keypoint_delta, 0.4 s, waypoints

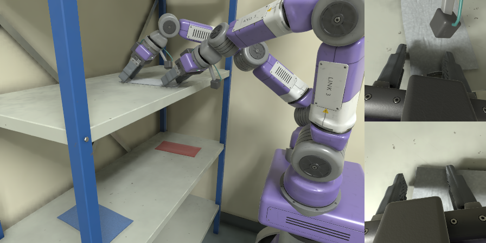R -191 137 896, -66 75 7, 15 4 99, 63. L -30 137 828, -65 57 50, 63 4 78, 57. Camera 1179, 1 32 95, 100 -2 0

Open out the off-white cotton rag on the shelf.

R499503505507504527501499484 L503504505493497491512502515
